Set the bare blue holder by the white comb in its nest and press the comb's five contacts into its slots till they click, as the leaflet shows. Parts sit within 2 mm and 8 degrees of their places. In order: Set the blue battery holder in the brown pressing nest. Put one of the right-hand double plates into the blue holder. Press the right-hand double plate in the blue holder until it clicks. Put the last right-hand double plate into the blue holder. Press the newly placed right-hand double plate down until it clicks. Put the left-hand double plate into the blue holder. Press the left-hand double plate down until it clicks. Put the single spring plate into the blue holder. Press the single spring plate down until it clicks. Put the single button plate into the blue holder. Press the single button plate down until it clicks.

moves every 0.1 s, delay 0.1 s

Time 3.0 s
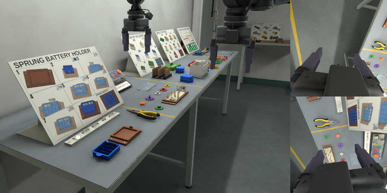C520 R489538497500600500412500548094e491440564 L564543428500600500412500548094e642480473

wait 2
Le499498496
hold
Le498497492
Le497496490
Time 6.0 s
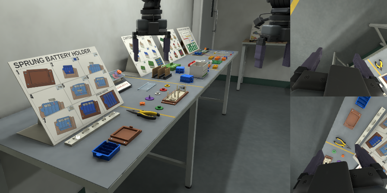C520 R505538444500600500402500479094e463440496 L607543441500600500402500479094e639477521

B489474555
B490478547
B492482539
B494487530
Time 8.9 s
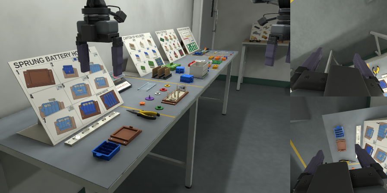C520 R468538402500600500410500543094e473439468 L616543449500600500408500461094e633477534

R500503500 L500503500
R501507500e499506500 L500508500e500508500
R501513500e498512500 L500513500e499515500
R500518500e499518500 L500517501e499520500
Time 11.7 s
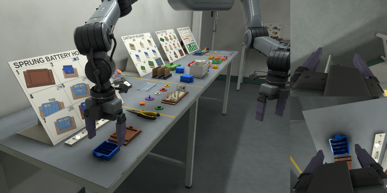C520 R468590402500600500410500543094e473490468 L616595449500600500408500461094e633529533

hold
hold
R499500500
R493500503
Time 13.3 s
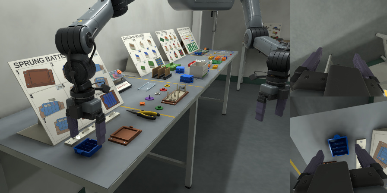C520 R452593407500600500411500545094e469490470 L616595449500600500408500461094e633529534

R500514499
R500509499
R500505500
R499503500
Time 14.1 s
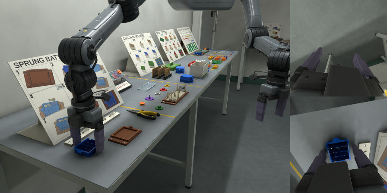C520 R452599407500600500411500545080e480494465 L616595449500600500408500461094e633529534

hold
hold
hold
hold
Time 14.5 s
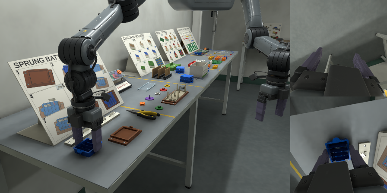C520 R452599407500600500411500545061e479494466 L616595449500600500408500461094e633529533

R500499500
R500495500
R500489500
R499481500
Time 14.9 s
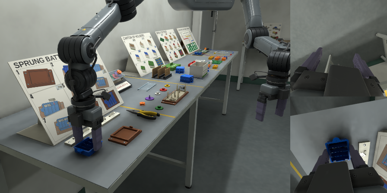C520 R452597407500600500411500545061e477493467 L616595449500600500408500461094e633529534

R501478501
R509484507
R519492514
R529496522500501500500
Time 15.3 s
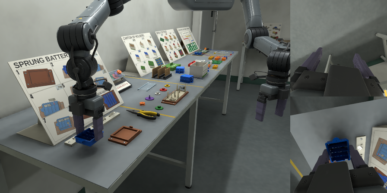C520 R455589409500600500411500545061e465489473 L616595449500600500408500461094e633529534

R538497528500502499500
R542499532500502499500
R541501531
R533503524501501499500
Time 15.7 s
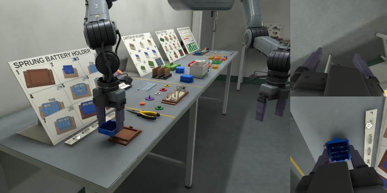C520 R471589422499600499412500547061e454485484 L616595449500600500408500461094e633529533

R523504517
R512503509
hold
hold
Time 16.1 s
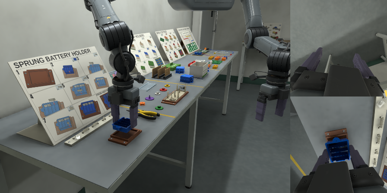C520 R480590428500600500412500548061e452484486 L616595450500600500408500461094e633529533

hold
R501506500
R501511500
R500512500500499500500
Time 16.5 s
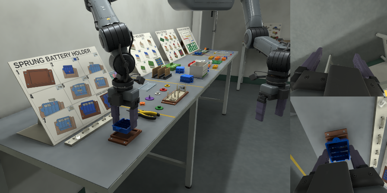C520 R480592428500600500412500548061e453486486 L616595449500600500408500461094e633529533

R500510500
R500508500
R500507500
R500505500
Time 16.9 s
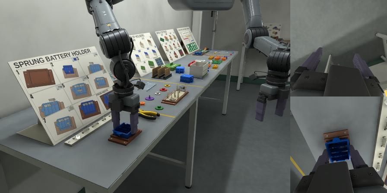C520 R480596428500600500412500547061e454488486 L616595449500600500408500461094e633529534

R500503500
hold
hold
R500501500500500500512
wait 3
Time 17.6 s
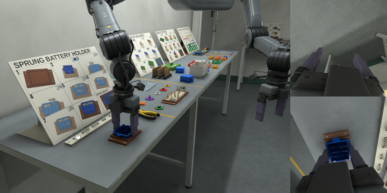C520 R480597428500600500412500547061e455489486 L616595449500600500408500461094e633529534

hold
hold
R500498500
R499492500
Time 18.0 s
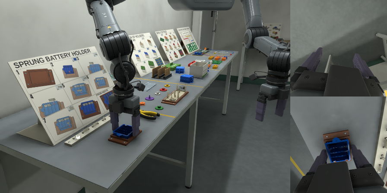C520 R480597428500600500412500547073e455489485 L616595449500600500408500461094e633529534

R497486500500500500460
R488486501500500500460
R476490502500500500460
R461493503
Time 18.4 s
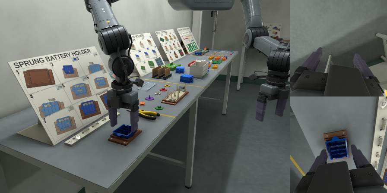C520 R478592428500600500412500547073e452485486 L616595449500600500408500461094e633529534

R449495504500501500460
R444497504500501500467
R446499503
R457501503
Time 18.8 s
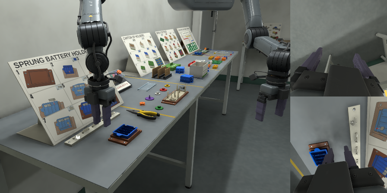C520 R457590430500600500412500548033e448478489 L616595449500600500408500461094e633529534

R470505502
R485508501
R496510500
R500506500
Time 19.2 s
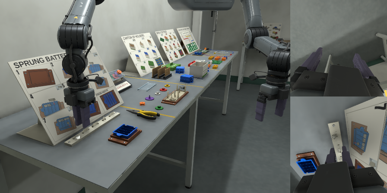C520 R443592431501600500412500548016e448478490 L616595449500600500408500461094e633529534

hold
hold
hold
hold
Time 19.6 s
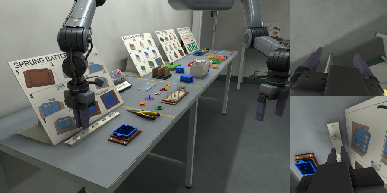C520 R443593431500600500412500548016e448479490 L616595449500600500408500461094e633529533

hold
R500504500
R500507500
R501507500
R501505500
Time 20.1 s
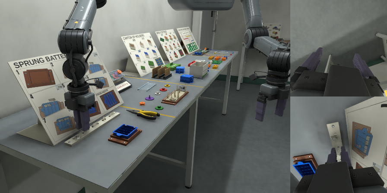C520 R443595431500600500412500548016e449481490 L616595449500600500408500461094e633529533

hold
hold
R500500500500500500484
hold
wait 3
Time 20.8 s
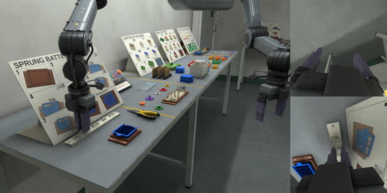C520 R443596431500600500412500548016e449482489 L616595449500600500408500461094e633529534

hold
R500499500
R500494500
R502488499
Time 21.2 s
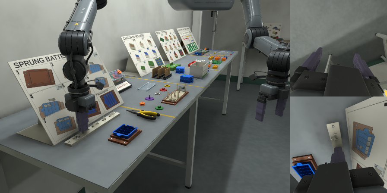C520 R443596431500600500412500548000e449481490 L616595450500600500408500461094e633529533

R509487498501500500500
R519489497503500499500
R533491494504500498500
R541493493505500497500
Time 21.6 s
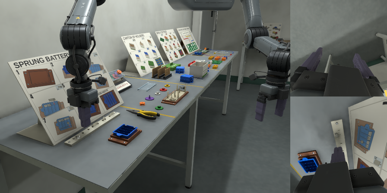C520 R447591430501600502412500548000e449479489 L616595450500600500408500461094e633529534

R545495492505500497500e514513484
R543496492505500497500
R535499494505500498500
R524503497504500498500
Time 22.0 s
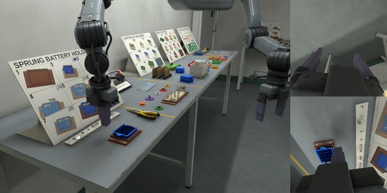C520 R466588426505599509412500548000e454484484 L616595449500600500408500461094e633529534

R511506498
R500507500
R497505500
hold
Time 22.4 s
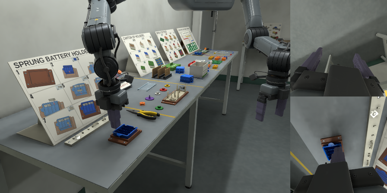C520 R472591425507599512412500548000e458488481 L616595449500600500408500461094e633529533

R500500500
hold
hold
R499502500
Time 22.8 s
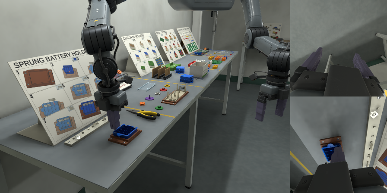C520 R472591425507599512412500548000e458488481 L616595449500600500408500461094e633529534

R499504499
R499504500
R498502501
R498502501
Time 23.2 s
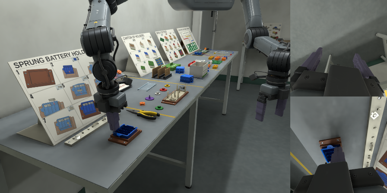C520 R471592425507599512412500548000e459489480 L616595449500600500408500461094e633529534

R499502500
R500503499
R499503498499500501500
R499502499495500503500
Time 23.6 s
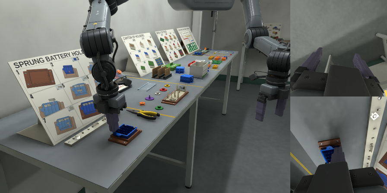C520 R471593425506599512412500548000e459490480 L616595449500600500408500461094e633529534

R500501500492500504500
R500501501492500504500
R501501501494500503500
hold
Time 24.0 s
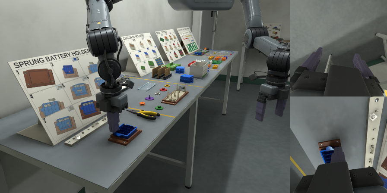C520 R471594426501600502412500548000e455487484 L616595450500600500408500461094e633529534

R500500499499500500500
hold
R500500500
hold
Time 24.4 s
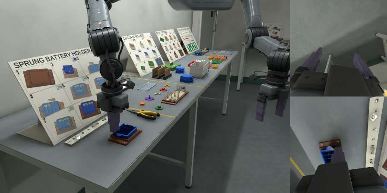C520 R471594425500600500412500548000e453486485 L616595450500600500408500461094e633529534

hold
R500500500500500500514
hold
hold
hold
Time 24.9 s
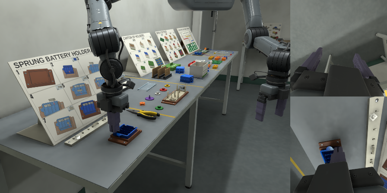C520 R471594425500600500412500548009e453486485 L616595449500600500408500461094e633529534

R500499500500499500508
R502498501500490500500
R504497503500478500500
R506497504500464500500
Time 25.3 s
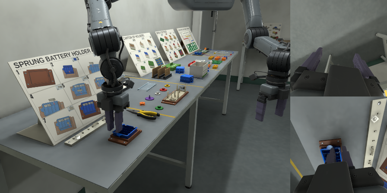C520 R471594426500600500407500538022e453486485 L616595449500600500408500461094e633529534

R508499505500454500500
R509500506500450500500
R508500506500449500500
R508500505500449500500
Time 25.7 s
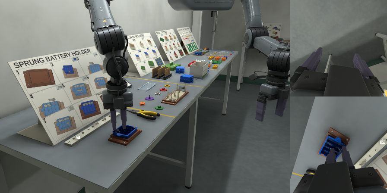C520 R475593428500600500405500468022e452483485 L616595449500600500408500461094e633529533

R508501505500451500500
R507501504500461500500
R505501504500472500500
R502501502500485500500
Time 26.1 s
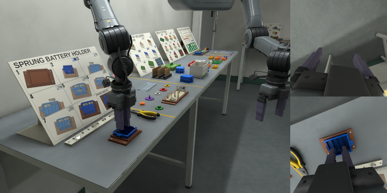C520 R478593430500600500445500417022e452482485 L616595449500600500408500461094e633529533

hold
hold
hold
R500504500
R499507501
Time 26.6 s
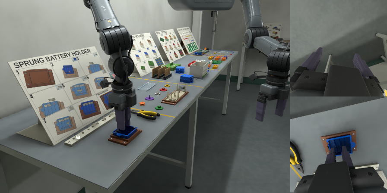C520 R478594430500600500452500412022e452482485 L616595449500600500408500461094e633529534

R499509502
R499509502
R499510502
R499512503
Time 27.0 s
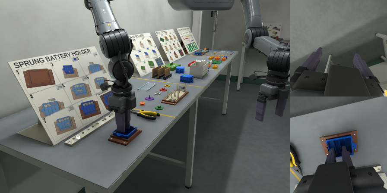C520 R478596431500600500452500412021e453484485 L616595449500600500408500461094e633529534

hold
R499511504
hold
hold
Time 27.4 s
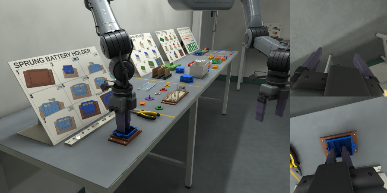C520 R478597431499600500452499413021e453484485 L616595449500600500408500461094e633529533

R499502502
R499492501
R499486500
R499484500500498499494
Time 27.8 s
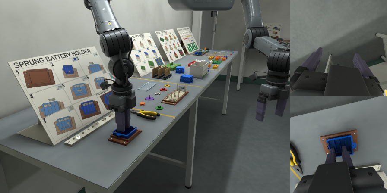C520 R478594431500600500452500412022e452483485 L616595450500600500408500461094e633529533

R496488508500489500500
R492492517500477500500
R487496528500464500500
R483497535500454500500
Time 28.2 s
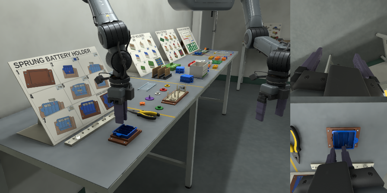C520 R475590436500600500475500403016e449477487 L616595449500600500408500461094e633529533

R482498538500450499500
R482499538500450499500
R482501538500450500500
R483502536500451500500
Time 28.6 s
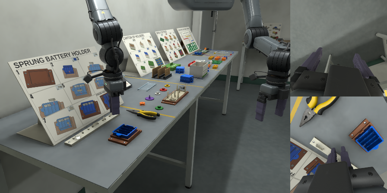C520 R467589453500600500549500413016e443463493 L616595449500600500408500461094e633529533

R486504530500460500500
R490506521500471500500
R495508511500485500500
R499510503
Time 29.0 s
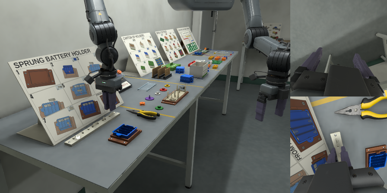C520 R462591465500600500587500451016e442456496 L616595450500600500408500461094e633529534

R500507500500499500500
hold
hold
R499504500
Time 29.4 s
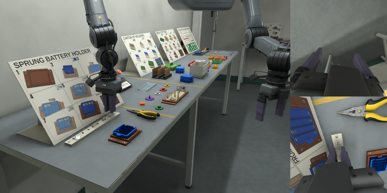C520 R462593465500600500588500452016e442458496 L616595449500600500408500461094e633529534

R499507500
R500507500
R500504500
R500502500
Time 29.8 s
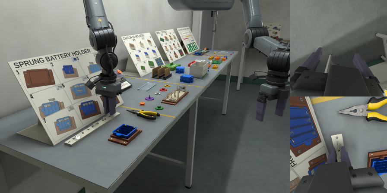C520 R461596465500600500588500452016e442460495 L616595449500600500408500461094e633529534

hold
hold
R500500500500500500484
hold
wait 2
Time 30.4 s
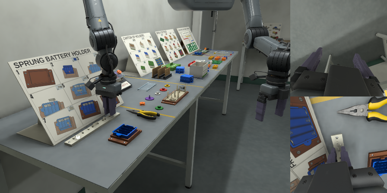C520 R461596465500600500588500452016e442460495 L616595449500600500408500461094e633529534

hold
hold
R500499500
R500494500
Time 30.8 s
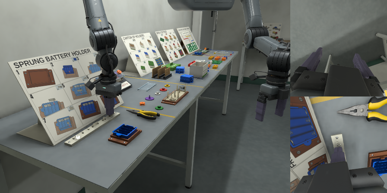C520 R461596465500600500588500452000e442460495 L616595449500600500408500461094e633529534

R501488498
R504487489499500500500
R510489477498500501500
R515490464497500502500
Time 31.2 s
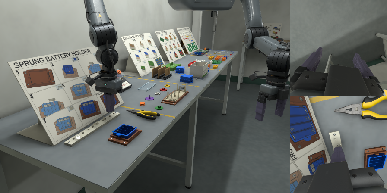C520 R463592462499600499588500452000e442458496 L616595450500600500408500461094e633529534

R519492454495500503500
R521493449495500503500
R521495451495500503500
R517499461496500502500
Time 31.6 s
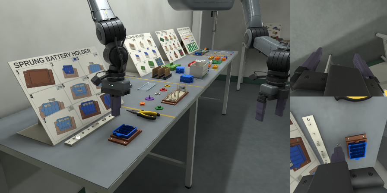C520 R471588441495600492588500452000e444466493 L616595449500600500408500461094e633529534

R512503473497500502500e509518490
R504505487e506509493
R500506497
R498505502
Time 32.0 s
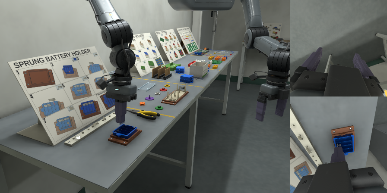C520 R475589431493599488588500452000e448474488 L616595449500600500408500461094e633529534

hold
hold
hold
R500502501
R499504502
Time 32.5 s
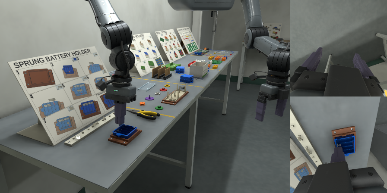C520 R475590432493599488588500452000e448474488 L616595449500600500408500461094e633529534

R499504502500501500500
R498502502
R498502502
R499503501
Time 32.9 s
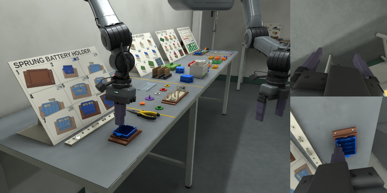C520 R474591432493599488587500451000e448475489 L616595449500600500408500461094e633529533

R501503501
R501503502
R500503501504500498500
R500503499508500495500
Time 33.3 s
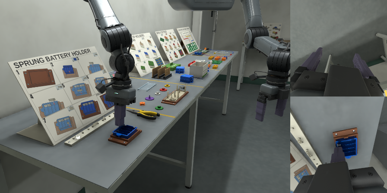C520 R474593433493599488587500451000e448475489 L616595449500600500408500461094e633529533

R499502498508500495500
R500502499506500497500
R500501500503500498500
hold
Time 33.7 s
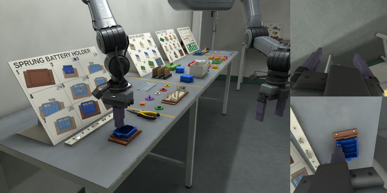C520 R474594432499600499587500451000e450479486 L616595449500600500408500461094e633529534

hold
hold
hold
R500500500501500500514
